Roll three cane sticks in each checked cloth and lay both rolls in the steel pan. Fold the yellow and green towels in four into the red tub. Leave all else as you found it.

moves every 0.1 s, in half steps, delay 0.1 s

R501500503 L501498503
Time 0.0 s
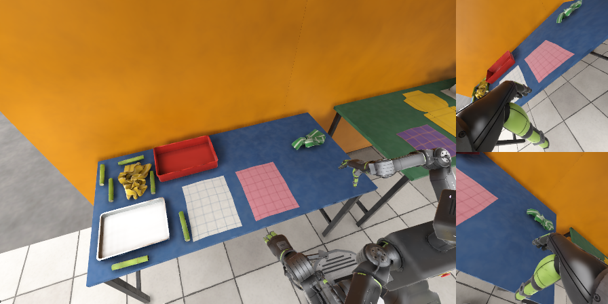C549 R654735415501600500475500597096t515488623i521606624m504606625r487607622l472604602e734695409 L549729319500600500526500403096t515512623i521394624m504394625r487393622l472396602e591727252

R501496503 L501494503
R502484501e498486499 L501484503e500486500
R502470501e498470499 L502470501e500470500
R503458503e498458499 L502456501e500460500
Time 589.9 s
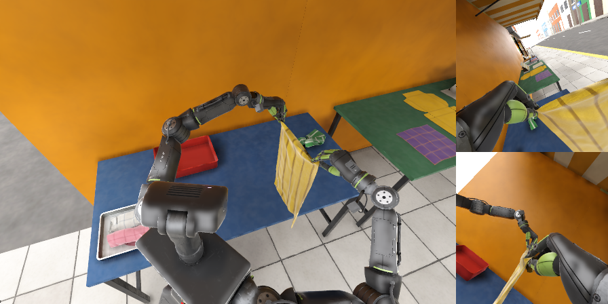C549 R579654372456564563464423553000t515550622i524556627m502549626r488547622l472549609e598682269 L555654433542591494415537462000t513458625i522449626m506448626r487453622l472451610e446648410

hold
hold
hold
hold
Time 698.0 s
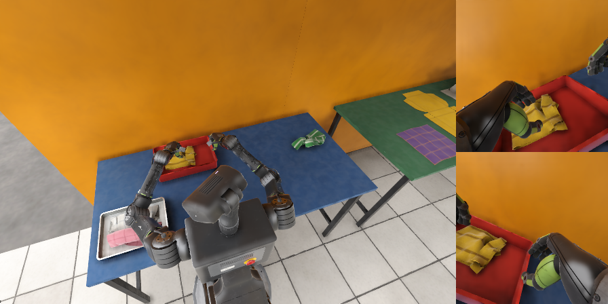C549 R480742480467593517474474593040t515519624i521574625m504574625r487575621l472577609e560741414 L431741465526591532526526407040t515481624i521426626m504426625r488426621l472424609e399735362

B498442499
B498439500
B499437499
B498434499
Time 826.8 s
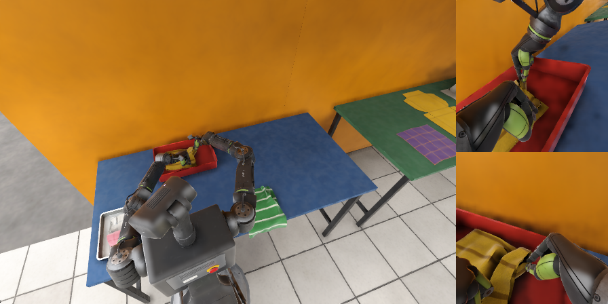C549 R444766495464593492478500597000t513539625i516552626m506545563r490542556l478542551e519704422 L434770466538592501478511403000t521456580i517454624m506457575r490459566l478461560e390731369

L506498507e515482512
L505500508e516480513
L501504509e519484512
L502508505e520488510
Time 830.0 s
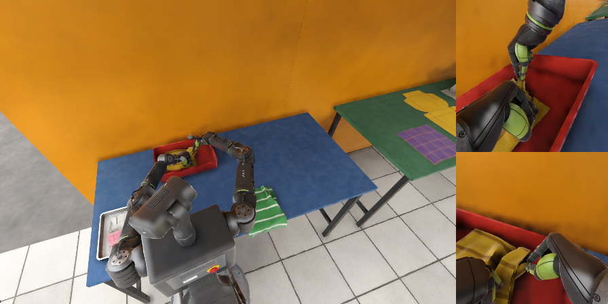C549 R444766495464593492478500597000t513539625i516552626m506545563r490542556l478542551e519704422 L436775470539592502478511403000t521456580i517454624m506457575r490459566l478461560e396727372

R502498488
R501500486499500502500 Li499494502
R502500484499500502500e509494499
R504500484500500504500e513496499
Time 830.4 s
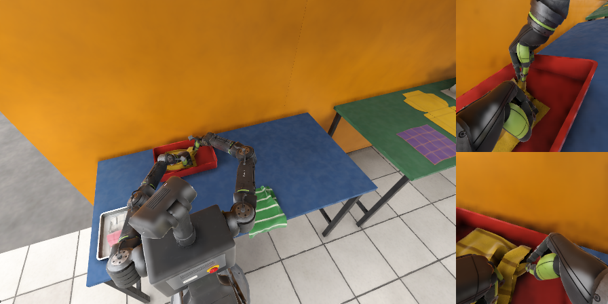C549 R444767493462592491478500597000t513539625i516552626m506545563r490542556l478542551e521703421 L436775470539592502478511403000t521456580i517453624m506457575r490459566l478461560e396727372

R503500486e511496498 L499504497
R503504486499500502500e510498497 L499504497
R503500486499500502500e511504498 L498502495
R504502484499500504500e511504500 L498502495
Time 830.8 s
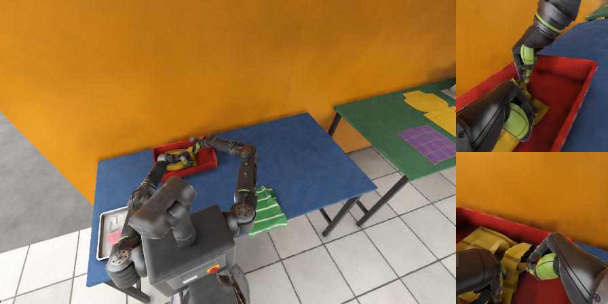C549 R445767490460591491478500598000t513539625i516552626m506545563r490542556l478542551e524702421 L436775470539592502478511403000t521456580i517452625m506457575r490459566l478461560e396727372

R504500484e511498498 Li499496501
R503500486499500502500e510498497
R503502486499500502500e506504500
R501500487 Li499497501
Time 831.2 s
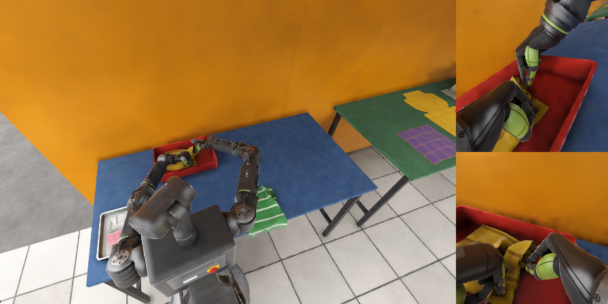C549 R446768488459590490478500598000t513539625i516552626m506545563r490542556l478542551e527702421 L436775470539592502478511403000t521456580i517451625m506457575r490459566l478461560e396727372

R500498489499500502500
R500496494
hold
hold
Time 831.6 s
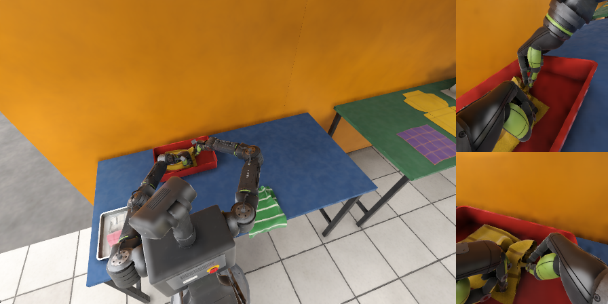C549 R446769486457590490478500598000t513539625i516552626m506545563r490542556l478542551e528702420 L436775470539592502478511403000t521456580i517451625m506457575r490459566l478461560e396727372

Li499498500
hold
R497498497
Li500499500
hold
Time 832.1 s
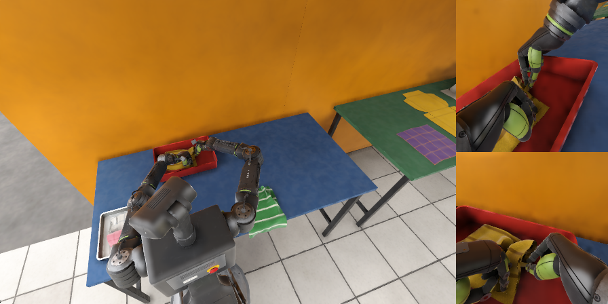C549 R446769486457590490478500598000t513539625i516552626m506545563r490542556l478542551e528702420 L436775470539592502478511403000t521456580i517450625m506457575r490459566l478461560e396727372

Li499499501
hold
Li500501500
R500496496
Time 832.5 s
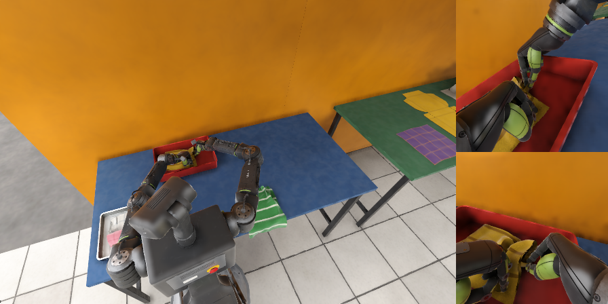C549 R446769486457590490478500598000t513539625i516552626m506545563r490542556l478542551e528702420 L436775470539592502478511403000t521456580i517451625m506457575r490459566l478461560e396727372

R500498494 Li500501500
R504498491
R504498489 L498502495
R505498487 Li500501500
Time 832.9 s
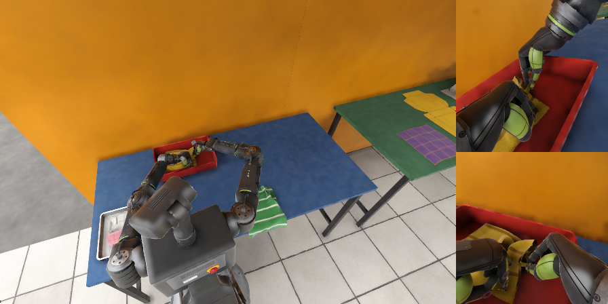C549 R447769485457590490478500598000t513539625i516552626m506545563r490542556l478542551e529702420 L436775470539592502478511403000t521456580i517453624m506457575r490459566l478461560e396727372

R504498484
R503500486
R505502487 L498502495
R505502487 Li500499500
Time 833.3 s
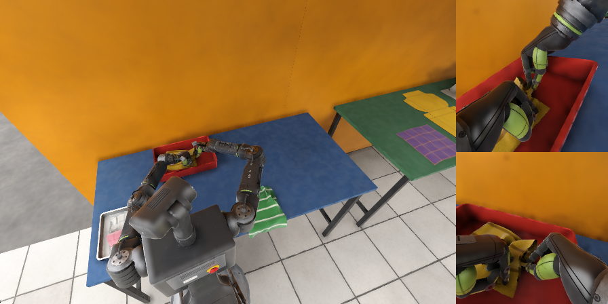C549 R448769482457590490478500598000t513539625i516552626m506545563r490542556l478542551e532702420 L436775470539592502478511403000t521456580i517453624m506457575r490459566l478461560e396727372

R503502486502500501500
R501502486
R503504486
R502506488
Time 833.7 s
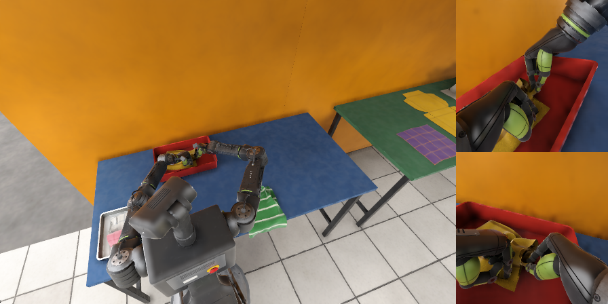C549 R448770480457590491478499598000t513539625i516552626m506545563r490542556l478542551e533702419 L436775470539592502478511403000t521456580i517452624m506457575r490459566l478461560e396727372

R501508492
R500508496
R499506497
R498504499 Li500501499
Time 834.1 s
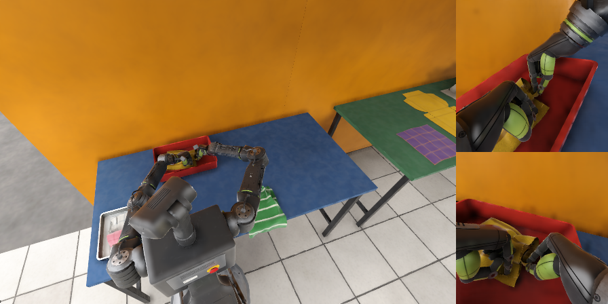C549 R449772479457590491478499598000t513539625i516552626m506545563r490542556l478542551e534703419 L436775470539592502478511403000t521456580i517452624m506457575r490459566l478461560e396727372

R498502499 Li500502499
R498502499 Li500503499
Li500504499
Li501505498
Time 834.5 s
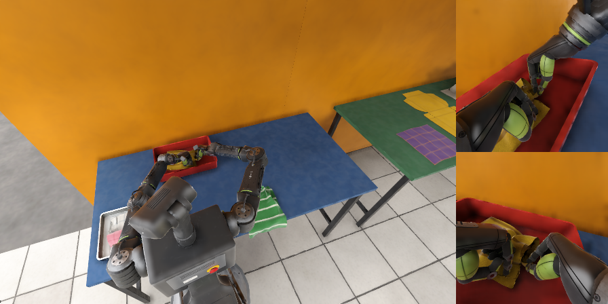C549 R449773480457590491478500598000t513539625i516552626m506545563r490542556l478542551e533704419 L436775470539592502478511403000t521456580i518454623m506457575r490459566l478461560e396727372

L498502495
Li500503498
hold
Li500501500
R501498498
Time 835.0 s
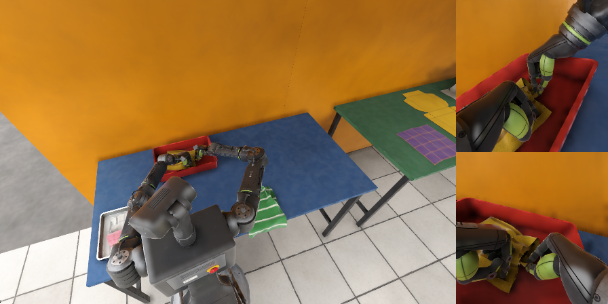C549 R449773480457590491478500598000t513539625i516552626m506545563r490542556l478542551e533704419 L436775470539592502478511403000t521456580i519460621m506457575r490459566l478461560e396727372

R503502499 L500502496i500501500
hold
L500500496
Li500499500
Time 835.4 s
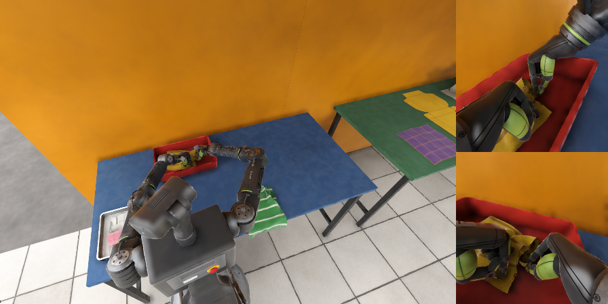C549 R449774480457590491478500598000t513539625i516552626m506545563r490542556l478542551e533704419 L436776470539592502478511403000t521456580i519461621m506457575r490459566l478461560e396727372

hold
Li499498501
L498502495
R499500497
hold
R499502497 L499500497i499498501
L499502497i499497501
